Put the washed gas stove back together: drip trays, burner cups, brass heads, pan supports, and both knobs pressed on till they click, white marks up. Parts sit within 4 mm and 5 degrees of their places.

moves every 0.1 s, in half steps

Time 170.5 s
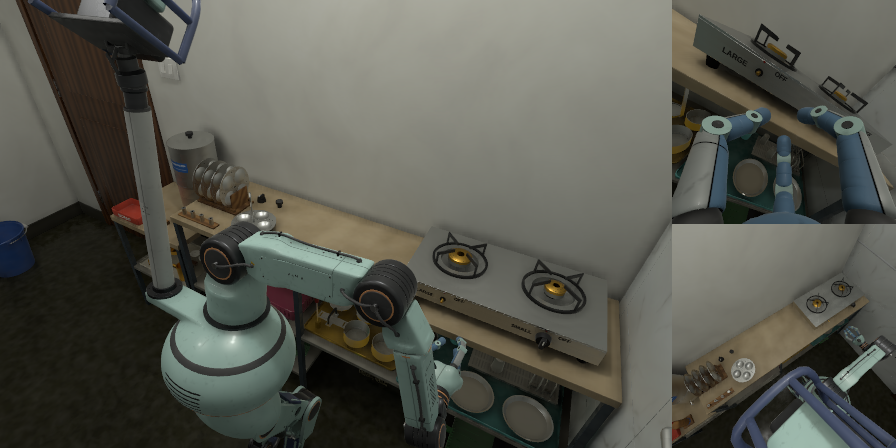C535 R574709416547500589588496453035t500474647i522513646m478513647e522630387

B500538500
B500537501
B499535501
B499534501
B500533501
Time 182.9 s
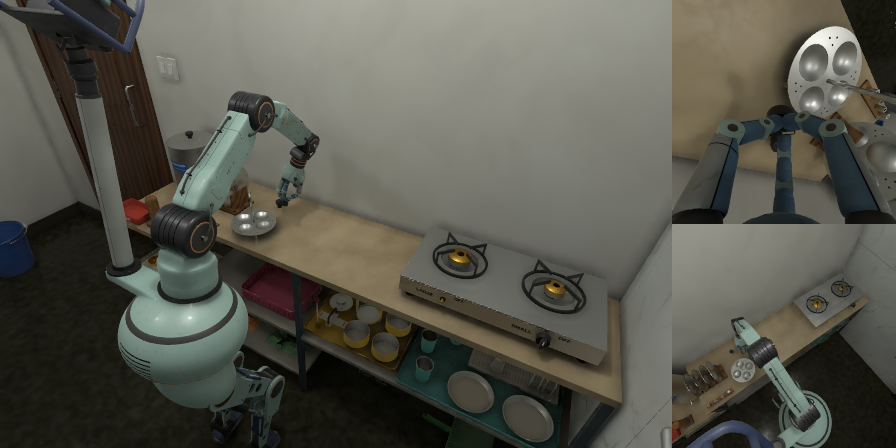C535 R453697576460591492414466539008t500490644i508501643m486509647e441589520

R573502410491546525500i492503497m515488491
R573502410493546525500t500506497
R575502408495548525500
R571502410495550525500
R571502408497550524500
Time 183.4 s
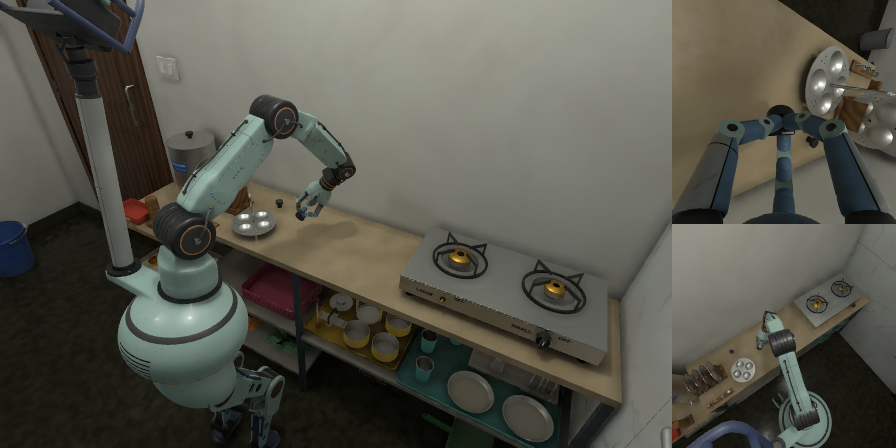C535 R472697552440579511451453573008t500490644i508501643m485508647e458588506

R571504408499552524500
R571504408503554524500
R569502410505552524500i492504497m515487490
R567502410504552522500
R569504406506554519500
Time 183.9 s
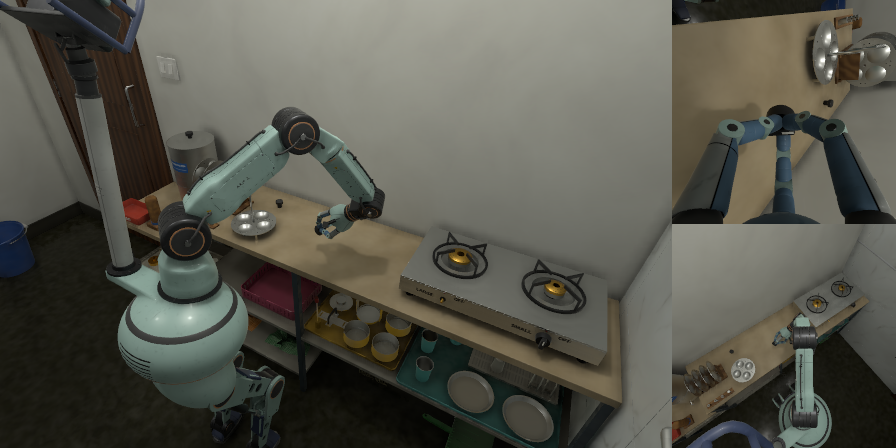C535 R491697528438565545503445583008t500490644i508501643m485508647e474590487

R569502406510554519500
R567502407512554517500
R565502411512554515500i492505497
R563504411513552513500
R565502411515550510500
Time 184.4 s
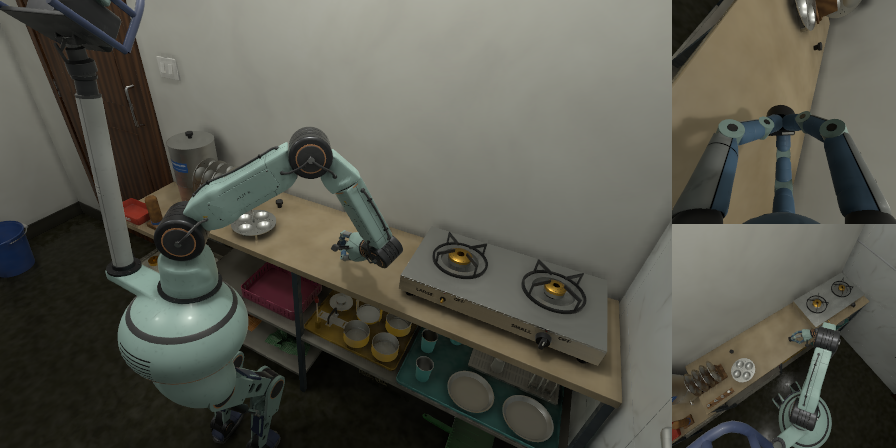C535 R509697504462549578550440562008t500490644i508502642m485508647e484594464

R565502411515548508500
R565502411517548506500
R563502413517546504500i492505498m515486490
R563502413516544502500i491505497m516486489
R563502415516542498500t500508496i489503496m518485488
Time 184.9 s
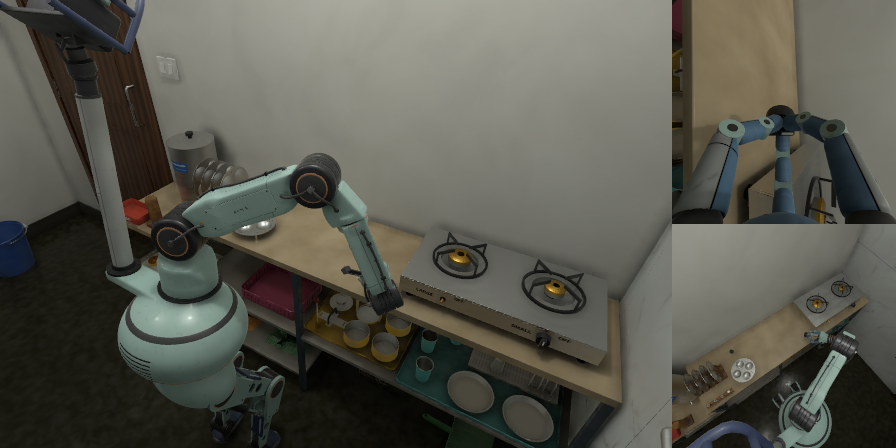C535 R528697480498534594572435525008t500490644i508502642m484507647e488600443

R563502415515540494500t500509495i489496493m523489487
R563504413515540492500t500510495i488495493m524488486
R565506413515538492500
R565506415515536490500i487497493m521487487
R565508415515532486500
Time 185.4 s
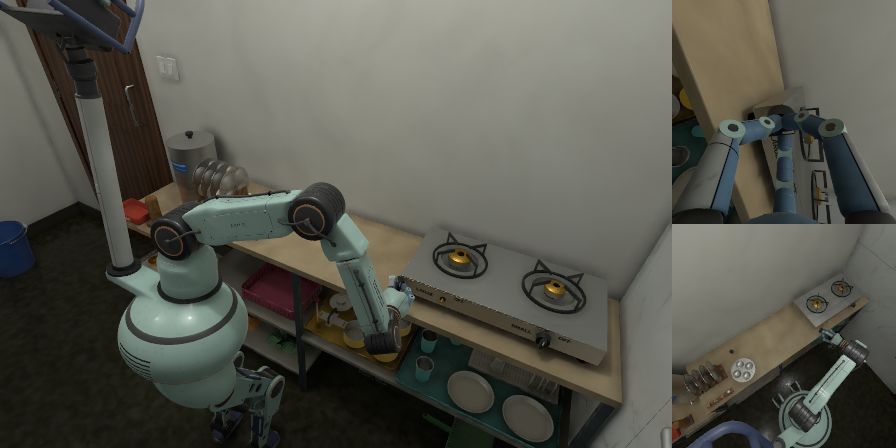C535 R547698457533520592570429490007t500490644i508500642m486509647e489610426

R565512415512532485500
R564518417512530483500t500510494i487499492m520485486
R560524423510526483500
R552534436508520483500
R539538454506514485500
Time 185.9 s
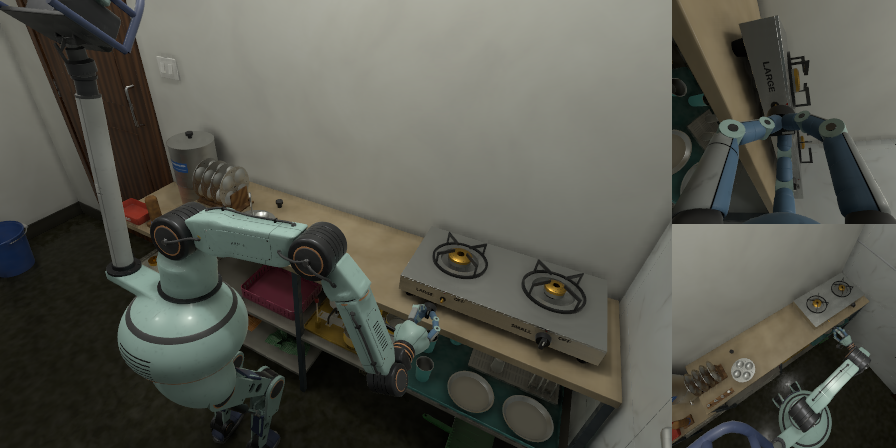C535 R563704436554504584553421469007t500490644i508500642m486509647e489627415

R523538473503508492500
R507530493i486500493m519484486
R500520502500502500500t500508496i489502495m516486489
R500508502t500505497i492503497m513487491
Rm514487491
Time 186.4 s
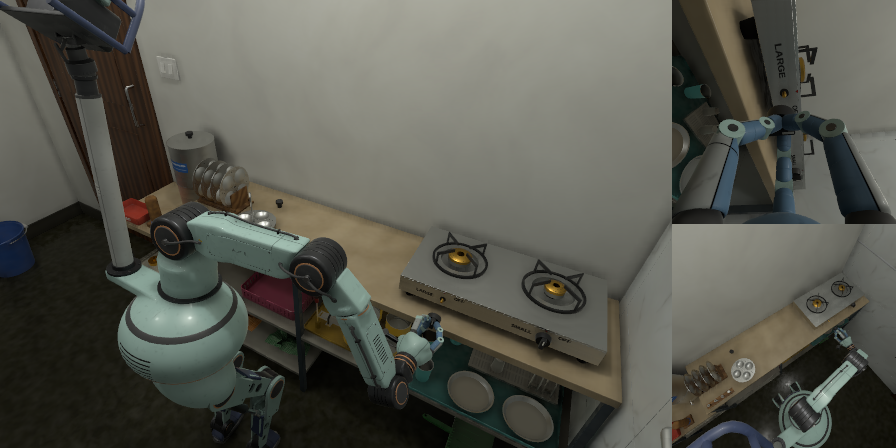C535 R565709433557502582551420467007t500490644i508501642m485508647e490637413

Ri492503497
hold
hold
hold
R508498515
R517496532498502498500
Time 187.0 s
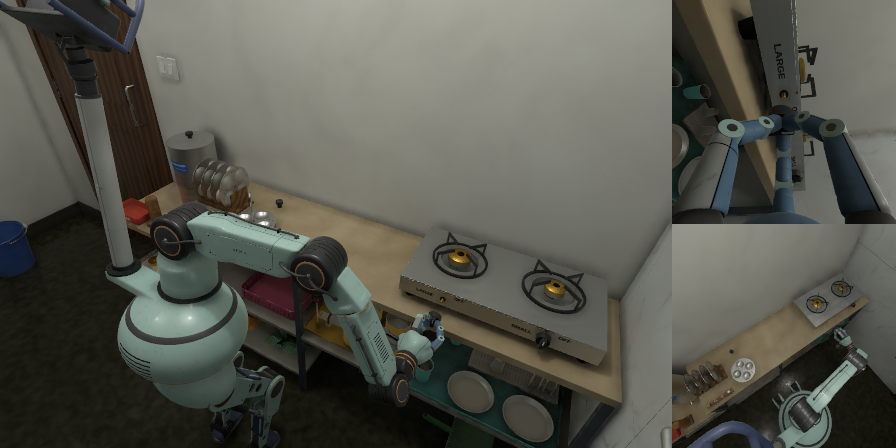C535 R566709436557502582551420467007t500490644i508501642m485508647e490637414

R525496546498502496500i492504498m514487491
R529496549498502496500
R524496542
R517498532498500498500
R512498519
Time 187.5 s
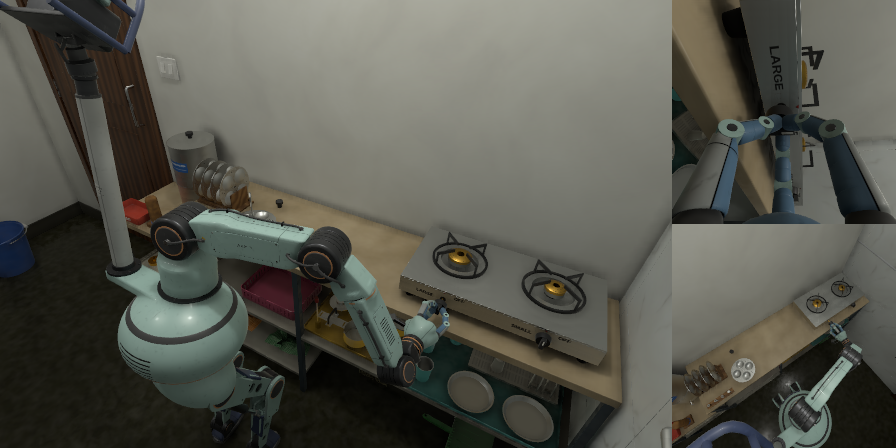C535 R573708446558503582548418468008t500490644i508501642m484507647e493636421

R509498511
R505500510
R505500512
R505500512
R505500510
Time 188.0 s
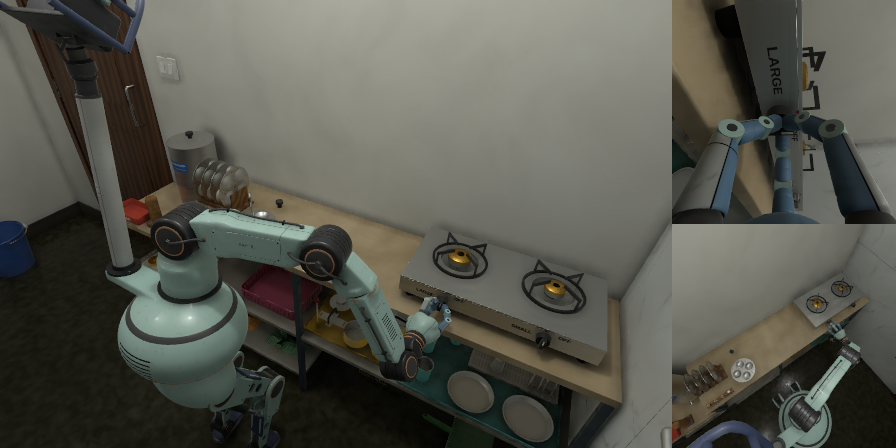C535 R574708449558503582548418469008t500490644i508501642m484507647e494636423

hold
R502500500
hold
R500500500
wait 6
R503500506495500494500
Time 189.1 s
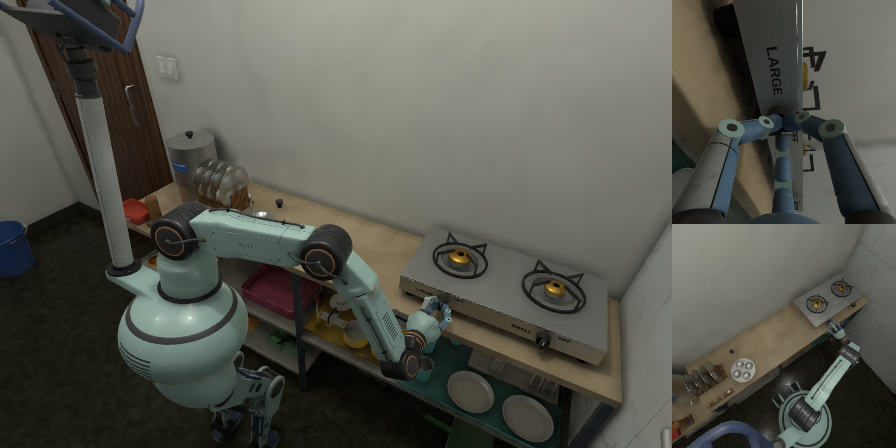C535 R575708449558503582548418469008t500490644i508501642m484507647e494636424

R507500511493500489500
R510500517495500490500i494500497m518492491
R514500523t500507497i493499496m519492490
R517500528t500508496i491498495m521491489
R519500532t500510495i489497493m522489487
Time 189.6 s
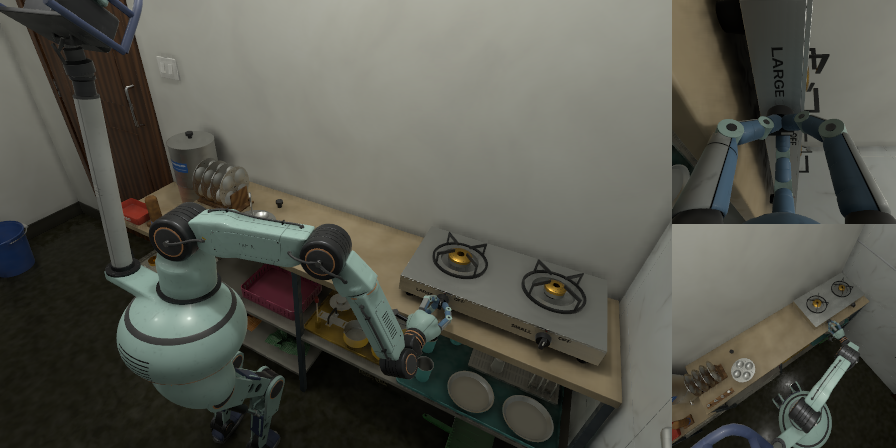C535 R575708451559502581544415471007t500490643i508501642m485507646e494636425

R521498532i488497493m523489487
hold
hold
R514498521
R509498511
R504498502
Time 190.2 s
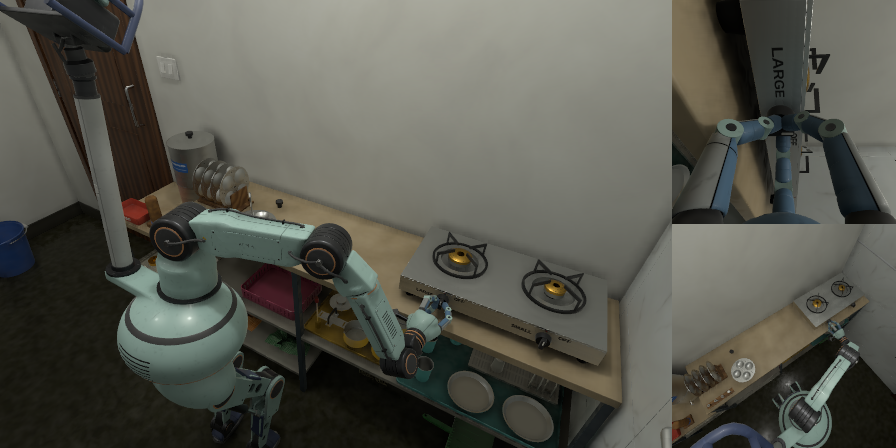C535 R575708451558503581544415471007t500490643i507500642m485507646e494636425

R497498494
R497498494
Rt500511495
Rt500511494i489498494
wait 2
Rt500506497i494499497m512494494
Rt500500501i500500499m501500500
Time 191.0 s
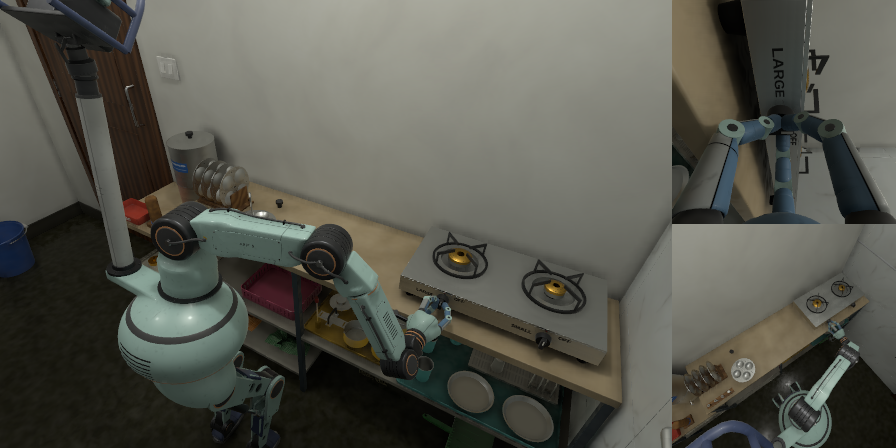C535 R575708451558502582544415471007t500489644i507500642m485507647e494636425

Rt500498500i502501500m498501500
Rt500496500i503502500m497502500
Rt500489500i510508502m493505499
Rt500487500i514512503m493505499
Rt500487501i511510504m496504500
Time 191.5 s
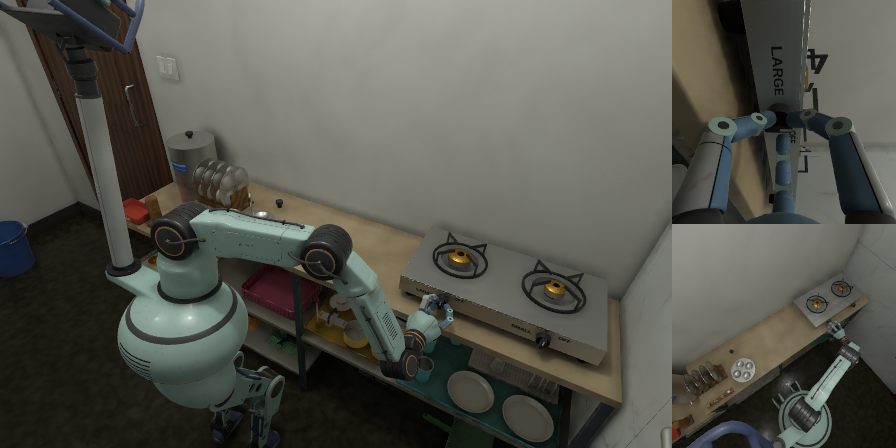C535 R575708450558502582543415471026t500478645i516506644m478511647e494636424

Rt500495501
Rt500500501
Ri501501501m501500500
hold
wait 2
R488500483t500488500i510507500m490506500
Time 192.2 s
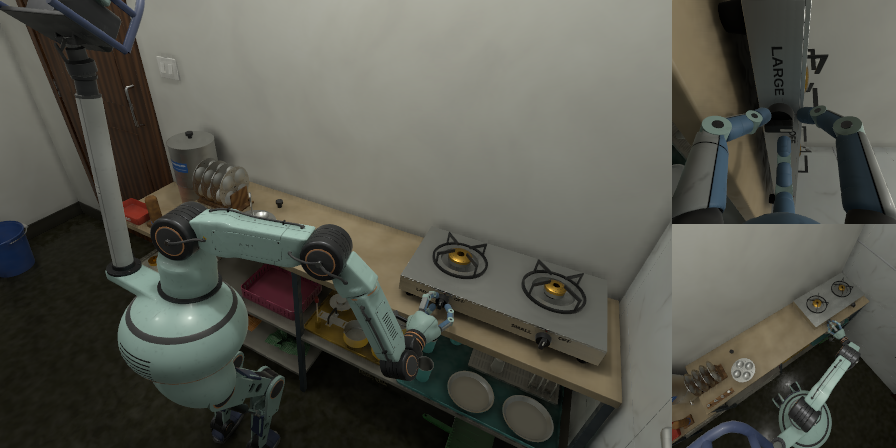C535 R575708450558502582544415471036t500474646i522512647m477513647e494636424

R474496465t500486500i512508500m488507500
R465478449
R464460447
R472446459
R479442472i501500500
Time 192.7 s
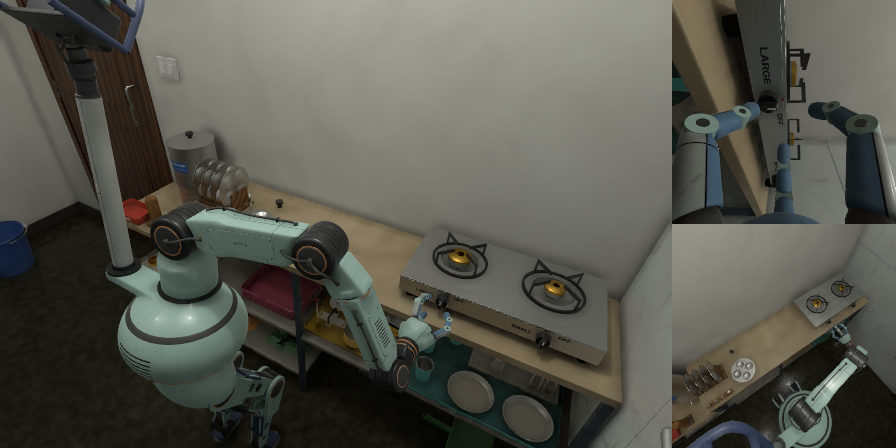C535 R566700438558502581543415471063t500460646i534520647m466520647e490627417

R488452483
R493468489
R497484494
hold
hold
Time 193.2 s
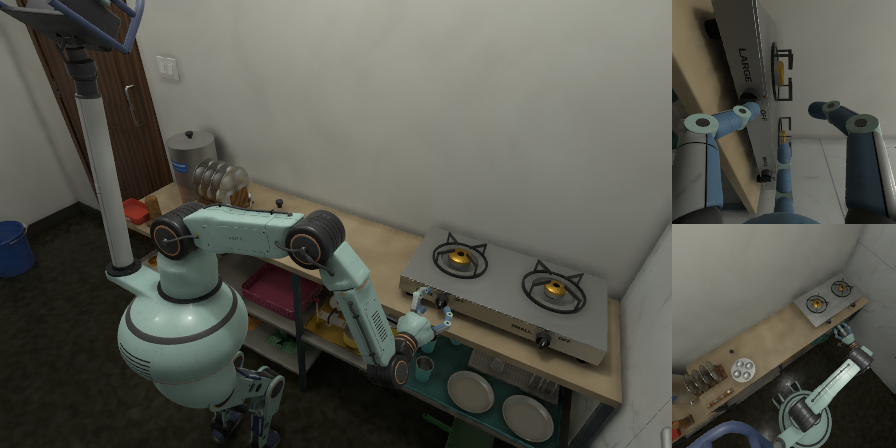C535 R565693435558502581544415471064t500460646i535520647m466520647e488620415

R500500500
hold
hold
hold
hold
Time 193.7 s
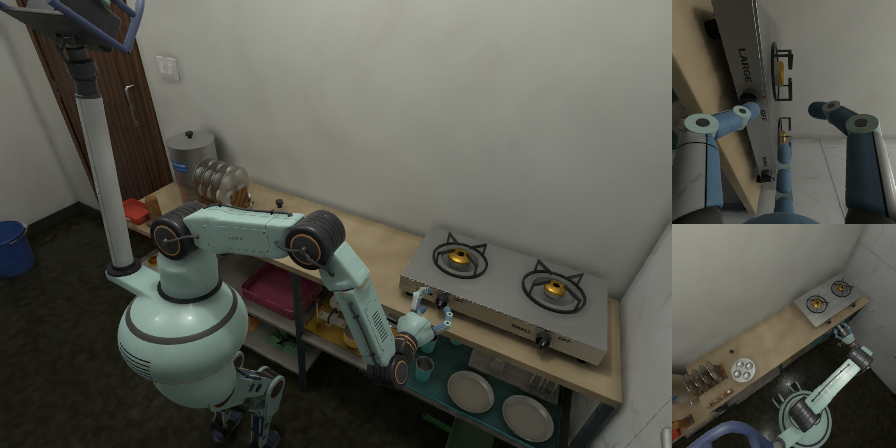C535 R564693435558502582544415471064t500460646i535520647m466520647e488620415

hold
hold
hold
hold
hold
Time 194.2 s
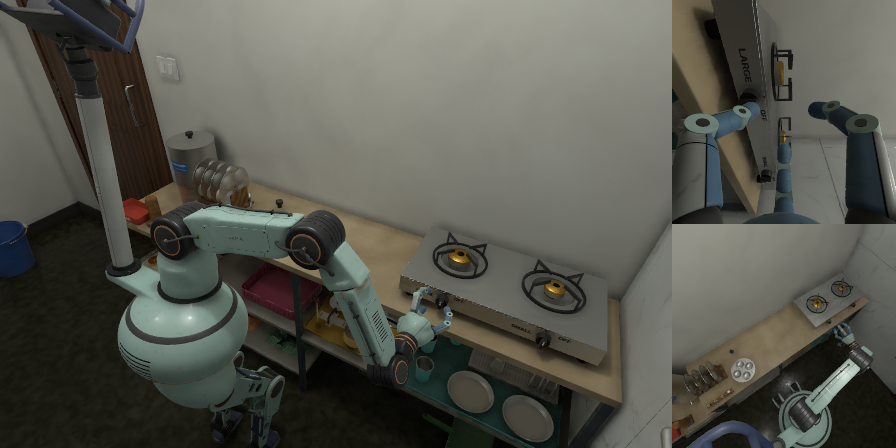C535 R565693435558502582543415471064t500460646i535520647m466520647e488620415

done
